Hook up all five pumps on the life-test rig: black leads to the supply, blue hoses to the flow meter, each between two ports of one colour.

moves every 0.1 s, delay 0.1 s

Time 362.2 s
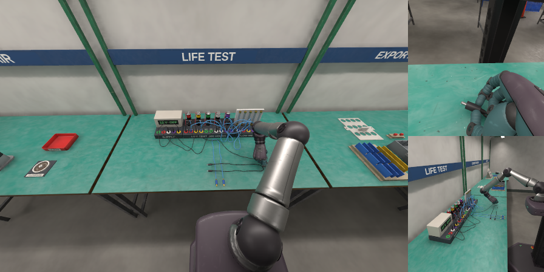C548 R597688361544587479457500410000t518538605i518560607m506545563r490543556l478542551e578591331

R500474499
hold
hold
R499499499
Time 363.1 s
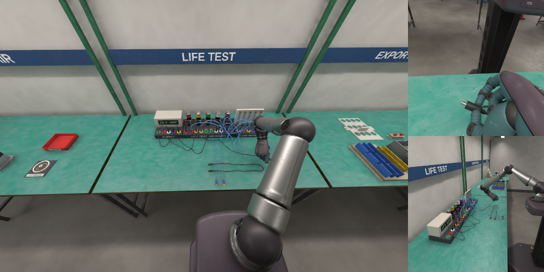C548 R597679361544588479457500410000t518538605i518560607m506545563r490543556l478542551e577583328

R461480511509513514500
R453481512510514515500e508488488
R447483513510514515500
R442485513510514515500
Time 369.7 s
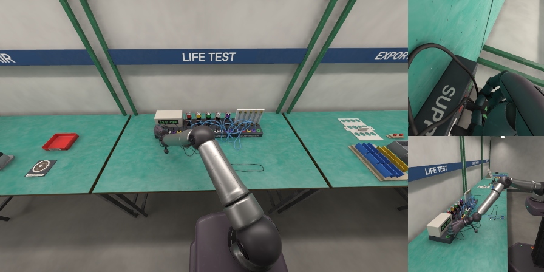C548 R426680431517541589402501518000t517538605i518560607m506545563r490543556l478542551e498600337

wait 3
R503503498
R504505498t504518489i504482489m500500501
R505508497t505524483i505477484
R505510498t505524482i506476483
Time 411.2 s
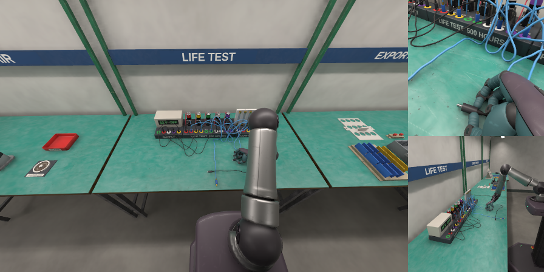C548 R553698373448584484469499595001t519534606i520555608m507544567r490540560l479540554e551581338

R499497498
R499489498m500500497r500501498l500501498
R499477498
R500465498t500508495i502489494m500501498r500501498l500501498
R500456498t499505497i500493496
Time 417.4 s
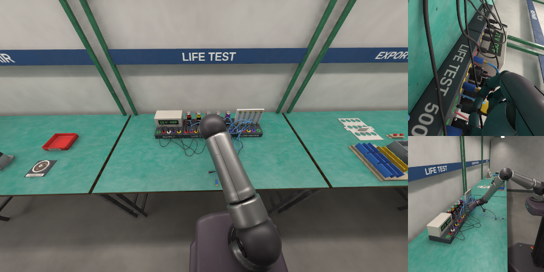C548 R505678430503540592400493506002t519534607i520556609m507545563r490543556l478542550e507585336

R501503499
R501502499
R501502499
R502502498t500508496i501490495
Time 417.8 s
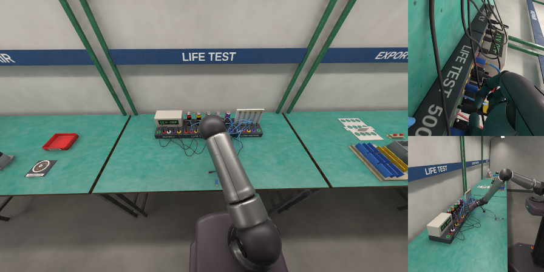C548 R505678431503539592400493506002t518534607i520556609m507545563r490543556l478542550e507587336

R501502499t500509495i501488494
R501503500t501511495i501487493
Rt501512493i501486491
Rt502513492i502485490
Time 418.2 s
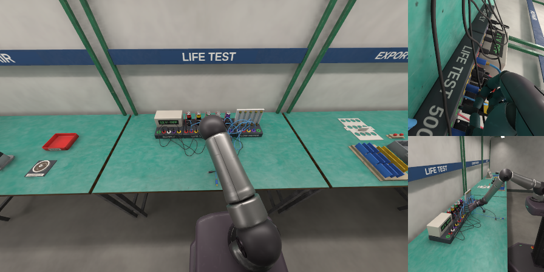C548 R505679431503539592400493506001t517534607i519555609m507545563r490543556l478542550e507587337

R501502499t502514492i503485490
hold
hold
hold
R502503499t503520487i504479484r499500501l500500501
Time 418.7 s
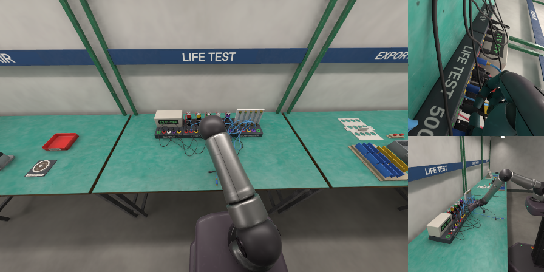C548 R505679431503539592400493506001t518534606i519555609m507545563r490543556l478542550e507587337

R503505499t503524484i505476481
R504507498t504525483i506475480r500501500
R504508498
R504509499
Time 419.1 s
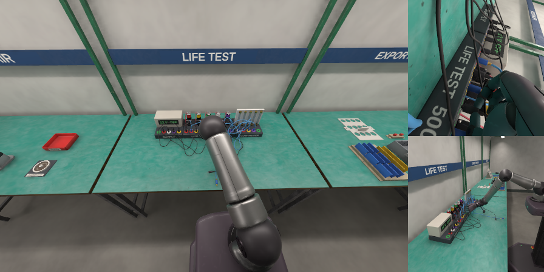C548 R505680431502539592400493506001t517535606i518556609m507545563r490543556l478542551e507588337

R505510500
R508511499
R510511499
R508512498
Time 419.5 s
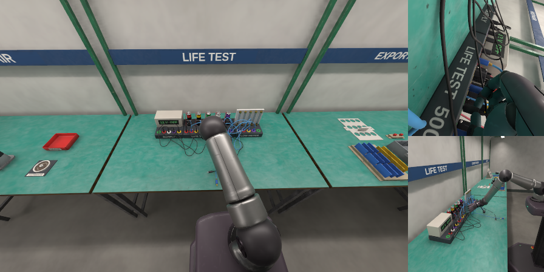C548 R506681431502539592400493506000t516535606i518556609m507545563r490543556l478542551e508589338

R506512497
R503513498
R502513499
R504512500
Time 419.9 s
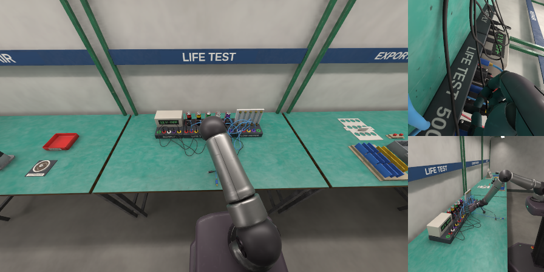C548 R506681431502538592400492506000t515536606i518556610m507545563r490543556l478542551e508589338

R507512502
R509512501
R510511500
R506506499
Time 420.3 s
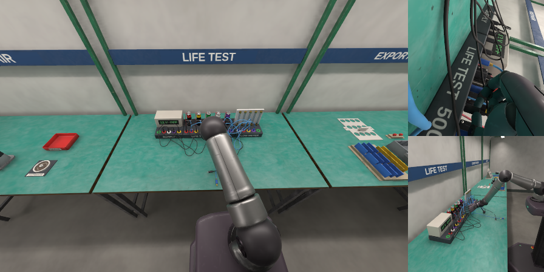C548 R506681431502538592400492505000t515536606i518557610m507545563r490543556l478542551e508590339

R501500499t504518488i505478484e496499498
R499499499t502506497i502491496e494499497
Rt500499500i500501500
Rt499497500i499503500
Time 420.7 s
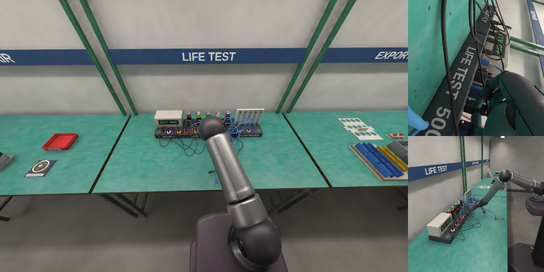C548 R505681431502539592400493506000t516535606i519556610m507545563r490543556l478542551e507589337

Rt499495501i499506500
Rt500492501i499509498m500499505r500498503l501498503
Rt502491502i499509498m500499506r500499503l500499503
Rt502493500i499509499m500500506r500499505l500499504
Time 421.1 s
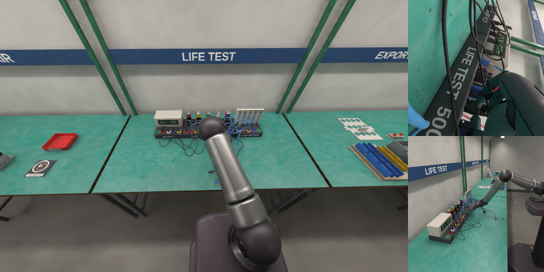C548 R505681430503540592400493506007t515530606i518560608m507544565r490542558l478541553e506588337

Rt502495500i499508500m500500506r500499503
R499496502m500500506r500497504l501498504
R499494503m500500502r500498504
Rt501499500i499506502m500500502r500499504l501499503
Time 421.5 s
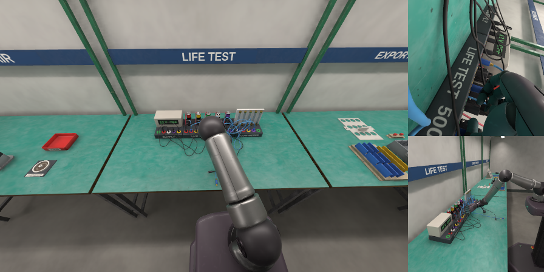C548 R506681430503540592400493506013t518525606i518564605m507544573r490540562l478539557e506588337

R499495502t500501500i499505503r500500502
Rt499502500i499503503r500500502
Rt498502499l500500501
Rt498502500i499502502
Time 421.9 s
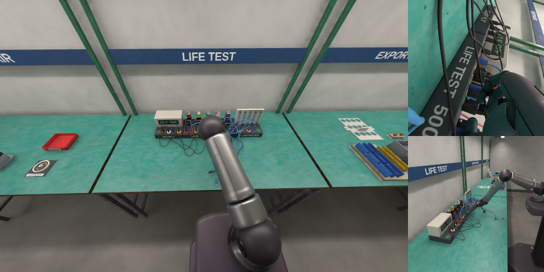C548 R506680430503540592400493506014t519526606i518566607m507544574r490540566l479539559e506588337

Ri499501502
hold
Ri499501501
Rt500501500
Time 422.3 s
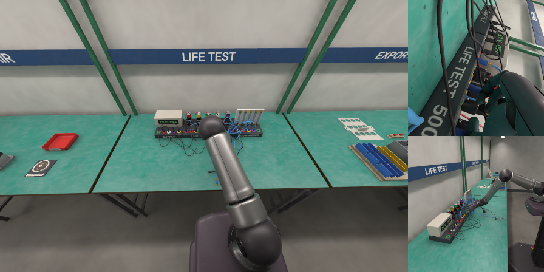C548 R506680430502540592400493505012t517528606i517565608m507544574r490540566l479539560e506588337

R499497502t500502500i499501501
R499494503
R499493504t500505500i500495500
R500494503i501495500
Ri501495500
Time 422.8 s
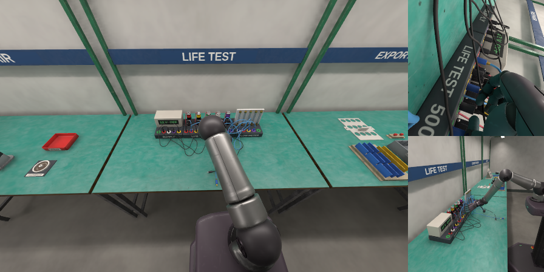C548 R505679431502539592400493505008t517530606i518563608m507544574r490540566l479539560e506587336

Rt500503500i501494500
Ri501494500
Rt500501500i501494500
Rt500497500i501494499
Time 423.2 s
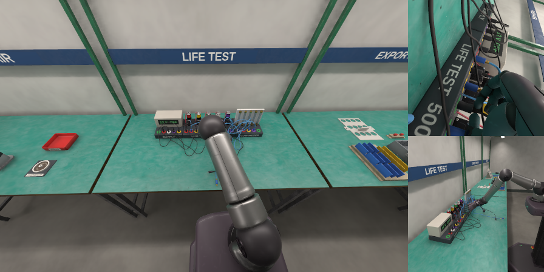C548 R505678431503539592400493506001t518534607i519556609m507544574r490540566l479539560e506587336

Rt500503498i500496497
Rt501512494i502489492m500500498r500501498l500501498
Rt502520489i504483487m500500497r500500497l501500497
Rt502518490m500500497l501501497
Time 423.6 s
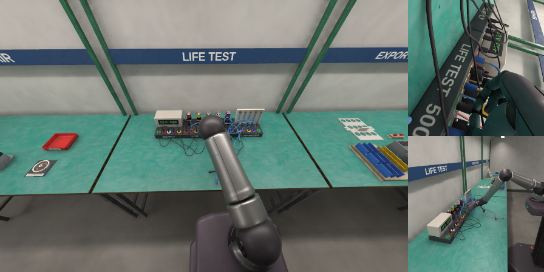C548 R505678431503539592400493506000t518535606i519552608m507544573r490540566l478539559e507587336

R501500499t502516491i503485490m500500497r500500497l501501497
Rt502518490i504483488m500500497r500500497
R500501499t503520488i505481486m500500497r500500497l500500498
R500502500m500500497r500500497l500500498
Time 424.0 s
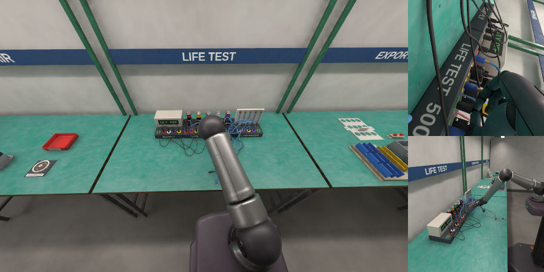C548 R505678432503539592400493506000t518537606i519552608m507544569r490540562l479540556e507587336

R501504500t503520487m500500497l500500498
R502506500m500500497r500501497l500501498
R503508499
R503511499m500501497l500501498
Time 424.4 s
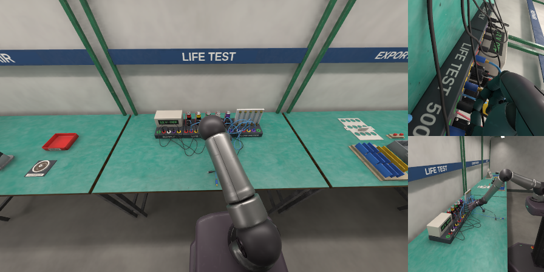C548 R505678432503539592400493506000t517537606i519552608m507544566r491540559l479540553e507587337

R504513499r499501498
R505515500
R506516501
R508517501r500502499
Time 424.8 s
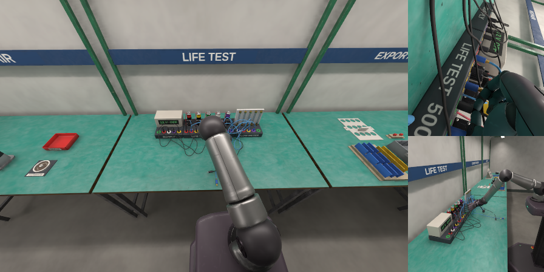C548 R505678433502538592400492505000t517537606i519552607m507545563r490541556l478541551e507588338

R510518500
R510519498
R507519495
R504519495
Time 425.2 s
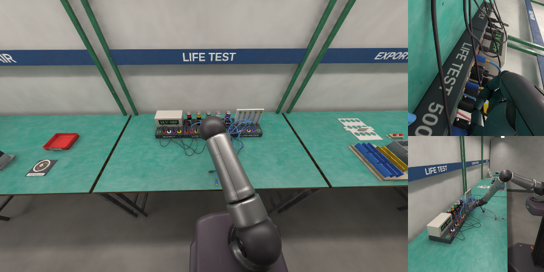C548 R506678434502538593400492505000t517538605i519553607m507545563r490543556l478541551e508589339

R501519498
R501520500
R505520501
R507520501
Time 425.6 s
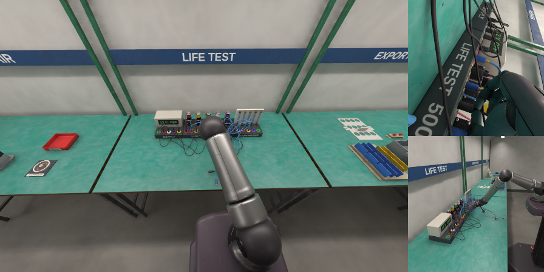C548 R505678433502538593400492505000t517538605i519553607m507545563r490543556l478541551e507589339

R507520499
R506520497
hold
hold
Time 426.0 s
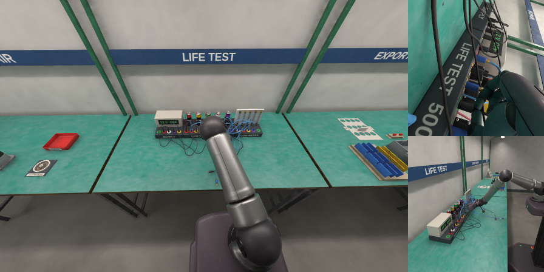C548 R505678433502538593400492505000t517539605i519553607m507545563r490543556l478541551e507589339

hold
R503510498
R501501498t503518489
R501498499t503512492i503486491m500499502r500499502l500500501
R501497499t501501498i500500498m499499506r500498506l501498505
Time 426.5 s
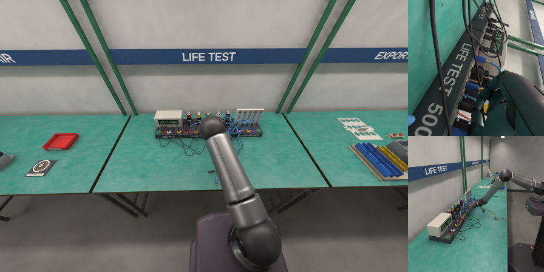C548 R505678433502539592400493506000t517538606i519553607m507545563r490543556l478541551e507588337

Rt501493502i499510500m499497509
Rt500492501i498512500m500498506r500499508l501498506
Rt500491502i499511501m500499504r500499505l500499504
Rt500491501i499508501m500500502r500499503l500500503
